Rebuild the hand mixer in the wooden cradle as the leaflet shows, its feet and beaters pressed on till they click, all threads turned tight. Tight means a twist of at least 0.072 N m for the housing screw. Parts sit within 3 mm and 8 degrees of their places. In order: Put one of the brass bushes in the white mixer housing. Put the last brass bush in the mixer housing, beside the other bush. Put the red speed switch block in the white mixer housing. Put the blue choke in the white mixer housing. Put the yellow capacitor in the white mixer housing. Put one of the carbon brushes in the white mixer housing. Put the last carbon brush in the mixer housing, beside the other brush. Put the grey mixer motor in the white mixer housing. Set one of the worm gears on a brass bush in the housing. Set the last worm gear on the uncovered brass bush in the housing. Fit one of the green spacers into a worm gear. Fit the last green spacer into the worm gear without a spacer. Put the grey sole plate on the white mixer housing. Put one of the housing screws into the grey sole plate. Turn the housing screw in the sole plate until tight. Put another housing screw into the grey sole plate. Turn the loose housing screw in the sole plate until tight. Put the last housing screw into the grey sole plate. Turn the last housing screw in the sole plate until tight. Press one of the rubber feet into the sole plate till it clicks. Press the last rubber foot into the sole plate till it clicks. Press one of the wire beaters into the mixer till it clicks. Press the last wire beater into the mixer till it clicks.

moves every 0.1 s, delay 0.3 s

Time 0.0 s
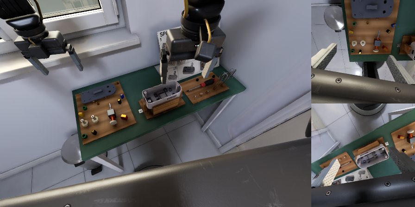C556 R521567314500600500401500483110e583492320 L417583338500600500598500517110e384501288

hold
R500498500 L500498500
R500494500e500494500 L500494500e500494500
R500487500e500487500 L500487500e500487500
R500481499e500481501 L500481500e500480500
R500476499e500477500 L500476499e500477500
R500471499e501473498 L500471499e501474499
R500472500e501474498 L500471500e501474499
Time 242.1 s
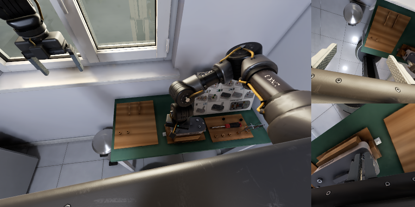C556 R527669314500600500402500519008e576573338 L417583338500600500598500517110e383502288

R500505499
R500504499
R500500500
hold
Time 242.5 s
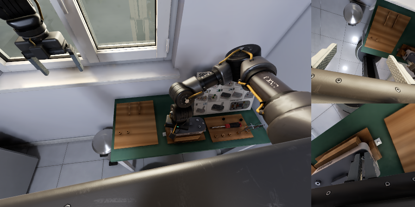C556 R527671314500600500402500519008e576575338 L417583338500600500598500517110e383502288

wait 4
R500500500500503500500
R500500500500521500500
R500500500500541500500
R500500500500555500500
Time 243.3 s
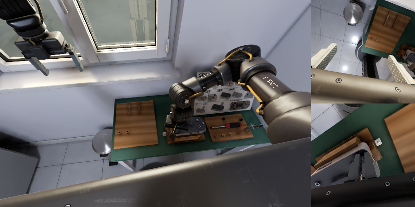C556 R527671314500600500402500519008e576575338 L417583338500600500598500517110e383502288

R500500500500559500500
R501500500500561500500
R501500500500562500500e500497501
R501500500500563500500e498492503
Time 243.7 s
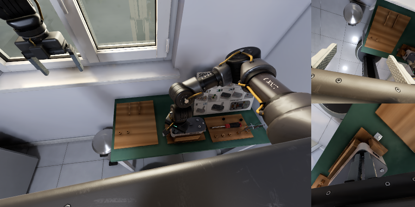C556 R527671314500600500427500568008e577577337 L417583338500600500598500517110e384502288

R501500500500562500500
R501500499500562500500
R501500499500563500500
R500500499500562500500e496495502
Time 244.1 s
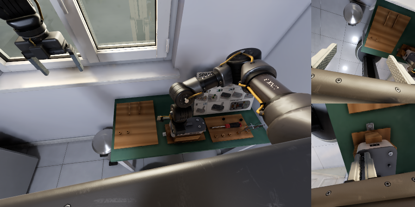C556 R527671315500600500501500600008e578576337 L417583338500600500598500517110e384502288

R500500499500562500500
R500500499500561500500
R500500499499563500500e502505498
R500500499499562500500
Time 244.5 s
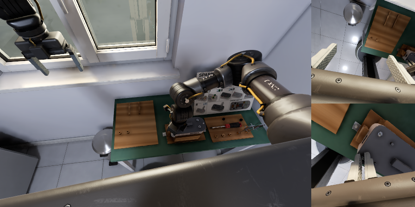C556 R527671314500600500576500565008e577576337 L417583338500600500598500517110e383502288

R500500499500563500500e496495502
R500500499500563500500
R499500499500562500500
R499500499499562500500e503504499
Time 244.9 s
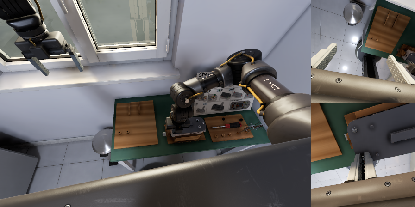C556 R527671314500600500599500487008e578577337 L417583338500600500598500517110e383502288

R499500499499562500500e498498501
R499500499500562500500e496494503
R499500500500562500500
R499500500500562500500
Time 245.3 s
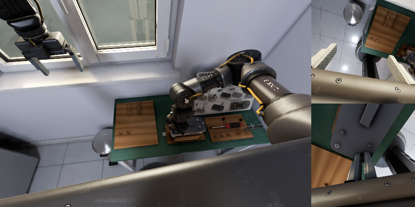C556 R527671314500600500556500417008e578577337 L417584338500600500598500517110e383502288

R499500500500563500500e504506498
R499500500500563501500e501500500
R500500500500559501510e498493502
R500500500500542500506
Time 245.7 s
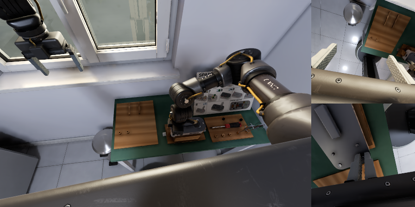C556 R527671314501600500475500403008e578578337 L417583338500600500598500517110e383502288

R500500500500524500500
hold
hold
R500500500500500500500
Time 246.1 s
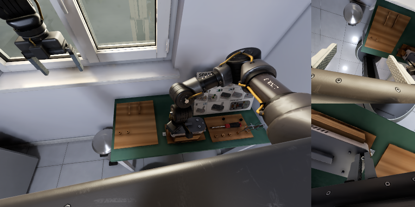C556 R527671314500600500419500441014e577577337 L417583338500600500598500517110e384502288

R500500500
hold
hold
hold
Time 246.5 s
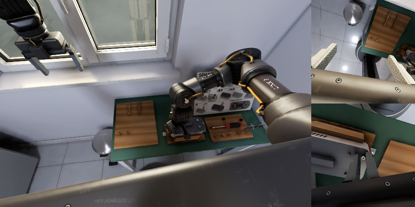C556 R527671315500600500417500444014e577577337 L417583338500600500598500517110e383502288

hold
R500500500500479500500
R500500500500457500500
R500500500500442500500e496492503
R500499500500439500500
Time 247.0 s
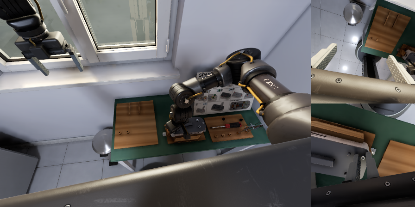C556 R527671314500600500418500443014e577577337 L417583338500600500598500517110e383502288

R500499500500437500500
R500500499500437500500
R500500499500437500500e495492503
R500500500500437500500
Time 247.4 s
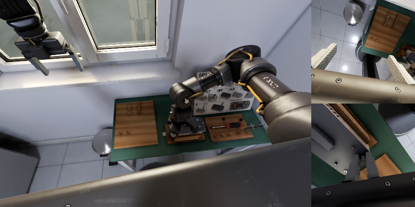C556 R527671315500600500481500402014e576574338 L417583338500600500598500517110e383502288

R500500500500436500500
R500500500500437500500e495493502
R500500500500438500500
R500500500500436500500
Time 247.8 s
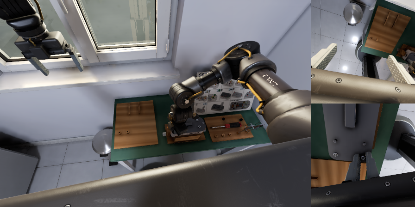C556 R527671314500600500562500422014e574571339 L417583338500600500598500517110e383502288

R500500500500436500500e495491503
R500500500500436500500
R500500500500437500500
R500500499500437500500e501501500
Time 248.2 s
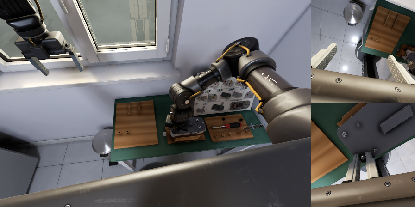C556 R527671314500600500600500495014e572569340 L417583338500600500598500517110e383502288

R500499500500437501500
R501500500500437500500
R500500500500436500500
R500500500500436500500e502503499
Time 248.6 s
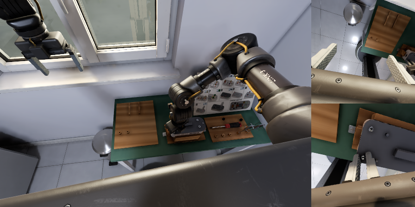C556 R527671314500600500569500572014e571568340 L417583338500600500598500517110e384502288

R499500500500436500500
R500500500500436500500
R500500500500436500500
R501500500500437500500e503503499
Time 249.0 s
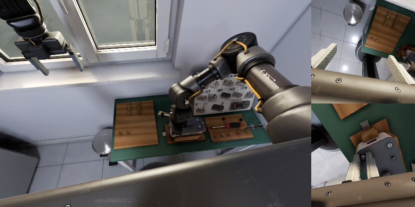C556 R527671314500600500491500600014e571568340 L417583338500600500598500517110e384502288

R500500500500437500500
R500500500500441500486
R500500500500457500500
R500500499500477500500
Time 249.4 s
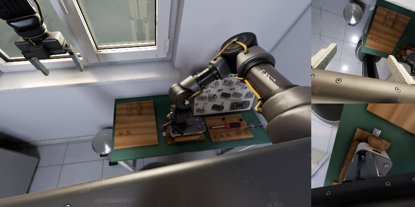C556 R527671314500600500418500558014e571568340 L417584338500600500598500517110e384502288

R500500500500491500500
hold
hold
hold
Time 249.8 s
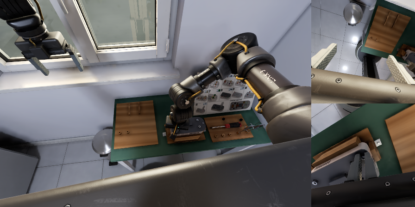C556 R527671314500600500401500510008e570567340 L417583338500600500598500517110e384502288

hold
hold
R500500500500522500500
R500500500500544500500
R500500500500558500500
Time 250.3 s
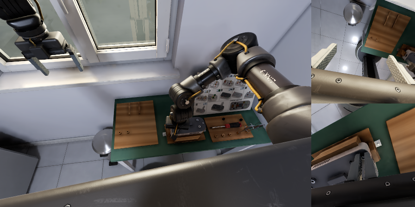C556 R527671315500600500400500509008e570567340 L417583338500600500598500517110e383502288

R500500500500560500500
R500500500500563500500e507506499
R500500500500563500500
R500500500500563500500
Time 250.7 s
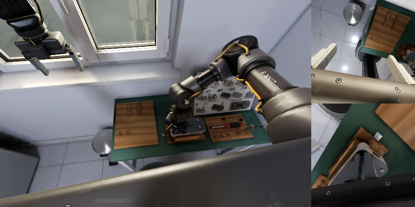C556 R527671315500600500429500570008e572570340 L417583338500600500598500517110e383502288

R500500499500564500500
R500500499500563500500e505505499
R500500499500563500500
R500500499500563500500
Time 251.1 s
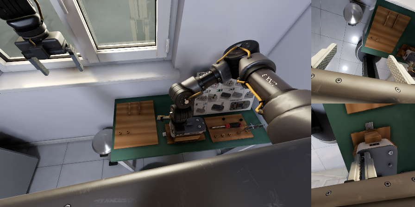C556 R527671315500600500506500600008e574573339 L417583338500600500598500517110e383502288

R500500499500563500500
R500500500500563500500
R500500500500563500500e504505498
R500500500500564500500
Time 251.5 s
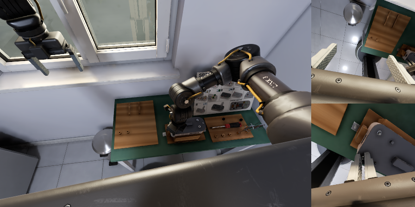C556 R527671314500600500580500560008e576575338 L417583338500600500598500517110e384502288

R500500500500564500500
R500500500500563500500
R500500500500563500500e498496502
R500500500500563500500
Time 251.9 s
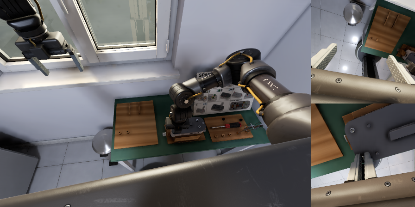C556 R527672315500600500598500479008e578578337 L417584338500600500598500517110e383502288

R500500500500562500500e499498501
R501500500500563500500
R501500500500564500500e502500500
R501500500500563500500e497495502
